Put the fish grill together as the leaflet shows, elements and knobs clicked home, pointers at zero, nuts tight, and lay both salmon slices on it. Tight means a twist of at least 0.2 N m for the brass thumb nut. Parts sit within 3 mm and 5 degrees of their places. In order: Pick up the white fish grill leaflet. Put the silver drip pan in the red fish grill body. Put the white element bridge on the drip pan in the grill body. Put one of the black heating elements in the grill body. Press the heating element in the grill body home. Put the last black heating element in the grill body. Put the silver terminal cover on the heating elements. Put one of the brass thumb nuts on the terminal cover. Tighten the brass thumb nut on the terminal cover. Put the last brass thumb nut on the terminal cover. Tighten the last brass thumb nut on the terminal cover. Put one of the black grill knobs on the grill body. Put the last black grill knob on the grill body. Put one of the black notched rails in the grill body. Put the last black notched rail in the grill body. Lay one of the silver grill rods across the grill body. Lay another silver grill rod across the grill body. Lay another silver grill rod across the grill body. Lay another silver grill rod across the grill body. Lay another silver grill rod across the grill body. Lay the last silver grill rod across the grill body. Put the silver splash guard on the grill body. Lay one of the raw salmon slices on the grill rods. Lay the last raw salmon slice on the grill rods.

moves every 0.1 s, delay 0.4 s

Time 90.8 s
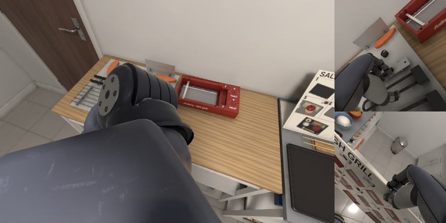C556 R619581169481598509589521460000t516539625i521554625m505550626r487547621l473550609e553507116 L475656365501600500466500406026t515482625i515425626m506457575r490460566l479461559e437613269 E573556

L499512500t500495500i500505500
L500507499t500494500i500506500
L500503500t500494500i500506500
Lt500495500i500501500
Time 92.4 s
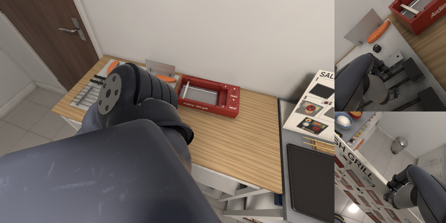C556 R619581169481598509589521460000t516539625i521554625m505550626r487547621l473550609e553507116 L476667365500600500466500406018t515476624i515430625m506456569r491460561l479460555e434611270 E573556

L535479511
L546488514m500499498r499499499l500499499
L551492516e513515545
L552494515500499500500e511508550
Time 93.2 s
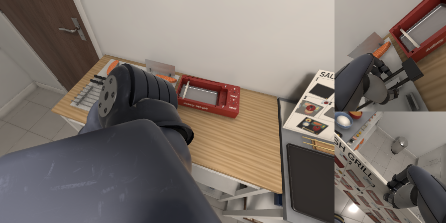C556 R619581169481598508589521460000t515539625i521554625m505550626r487547621l473550609e553507116 L499651372500600500466500406018t515476625i515430625m506456563r490459557l478459552e439617292 E573556

L552494515e542509534
L550493515500499500500e543506532
L550493514
L551493514
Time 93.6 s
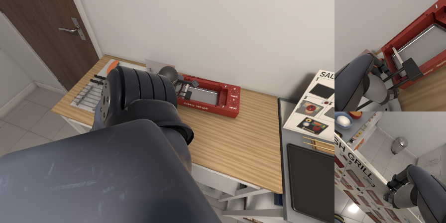C556 R619581169481598509589521460000t515539625i521554625m505550626r487547621l473550609e553507116 L519649377500600500468500405018t515476625i515431625m506455563r490458556l478458551e451623305 E573556

L551493514
L550495514501499500500
L544506513
L536517511500499499500
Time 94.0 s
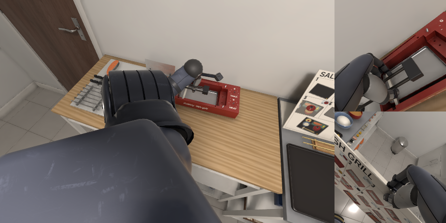C556 R619581169481598508589521460000t515539625i521554625m505550626r487547621l473550609e553507116 L545646384500600499469499405018t515476625i515431625m506455563r490458556l478458551e476626322 E573556

L521522505
L507521501
L500514499
hold
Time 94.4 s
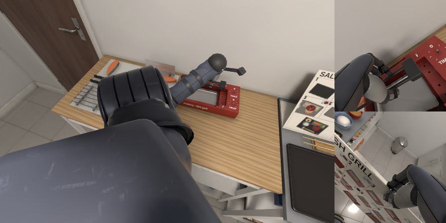C556 R619581169481598508589521460000t515539625i521554625m505550626r487547621l473550609e553507116 L563646390499600500470500405018t515476625i515430625m506455563r490458556l478458551e490624328 E573556

hold
hold
Rt498515494r501498499 L499506500503500501500
L499513500504500502500
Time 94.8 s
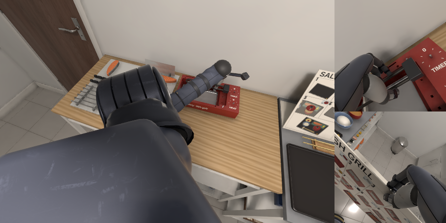C556 R619581169481598508589521460000t515539625i521554625m505550626r487547621l473550609e553507116 L569654391500600499470499405018t515476625i515431625m506455563r490458556l478458551e495625327 E573556

L499515500
L499513500501500500500
L499508500
hold
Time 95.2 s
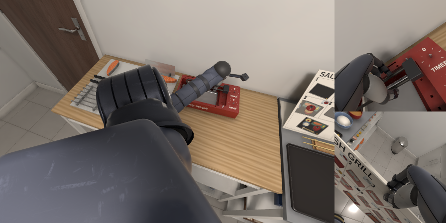C556 R619581169481598508589521460000t515539625i521554625m505550626r487547621l473550609e553507116 L569656392499600501470501405018t515476625i515431625m506455563r490458556l478458551e494625326 E573556

hold
hold
hold
L500500499
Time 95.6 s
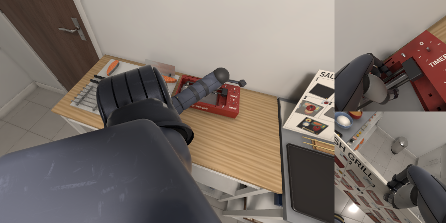C556 R619581169481598508589521460000t515539625i521554625m505550626r487547621l473550609e553507116 L569661392498600504470503405018t515476625i515431625m506455563r490458556l478458551e494626325 E573556

L500501499499499499500
L499502499
L499503500
L499504500
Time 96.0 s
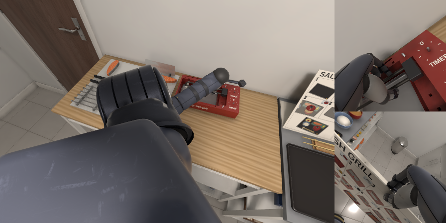C556 R619581169481598509589521460000t515539625i521554625m505550626r487547621l473550609e553507116 L569661392498600504470503405018t515476625i515431625m506455563r490458556l478458551e494626325 E573556

L500504500
L500503500
hold
hold
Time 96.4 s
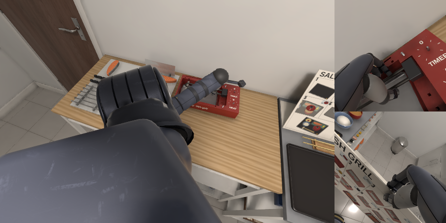C556 R619581169481598509589521460000t515539625i521554625m505550626r487547621l473550609e553507116 L569662391499600503471502404018t515476625i515431625m506455563r490458556l478458551e494626324 E573556

hold
Lt501494499i501505499
Lt500499500i500501500
Lt500502500i500499500
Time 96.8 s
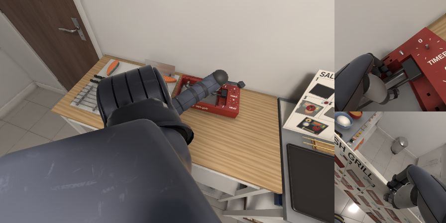C556 R619581169481598508589521460000t515539625i521554625m505550626r487547621l473550609e553507116 L569664391499600503471502404018t515476625i515431625m506455563r490458556l478458551e494626324 E573556

Lt500503500i500498500
Lt500503500i500497500
hold
Lt500502500i500499500m500501503r500501502l500501502
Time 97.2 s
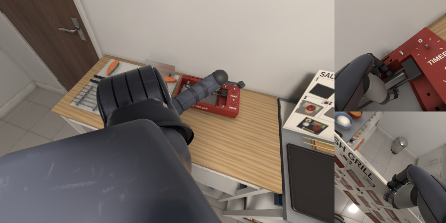C556 R619581169481598508589521460000t515539625i521554625m505550626r487547621l473550609e553507116 L569664391499600503471502404019t515477625i515430625m506455563r490458556l478458551e494626324 E573556

Lm500501504l500502502
hold
Li500499500r500500502l501500501
hold
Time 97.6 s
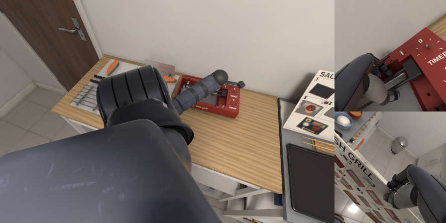C556 R619581169481598509589521460000t515539625i521554625m505550626r487547621l473550609e553507116 L569664391499600503471502404024t514480625i515427625m506455563r490458556l478458551e494626324 E573556

Lr500500501
hold
L500496500
L500488500
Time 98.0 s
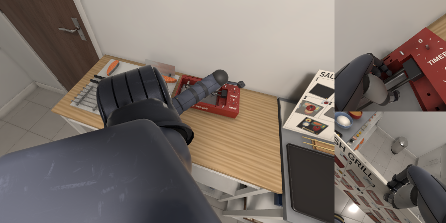C556 R619581169481598509589521460000t515539625i521554625m505550626r487547621l473550609e553507116 L569664391499600503471502404024t514481625i515427625m506456567r490459558l478460553e494626324 E573556

L502483500499500499500t501494500i500505500m500500508r500501507l500502506
L506484498i500505500e504496507
L511488496t500494500i500505500
Rt499515494m500493496r501499500 L516494495t500494500i500505500
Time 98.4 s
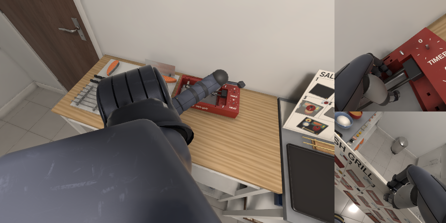C556 R619581169481598509589521460000t515539625i521554625m505550626r487547621l473550609e553507116 L569662391499600503471502404025t514481625i515426625m506456567r490459559l479459553e494626324 E573556

L519499495499501500500t500495500i500505500
L520501495t500495500i500505500
L518502495499500500500t500495500i500505500
L515502495499500500500t500495500i501505500
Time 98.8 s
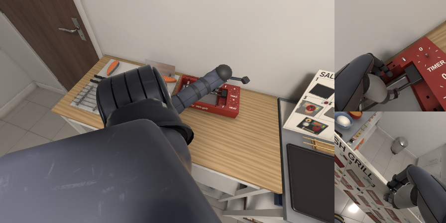C556 R619581169481598509589521460000t515539625i521554625m505550626r487547621l473550609e553507116 L572656390500600502471502404017t515475625i515431625m506457574r490460566l479461559e496625326 E573556

L510502497t500495500i501505500
Lt500494500i501505500
Lt500494500i500505500
Lt500494500i500505500
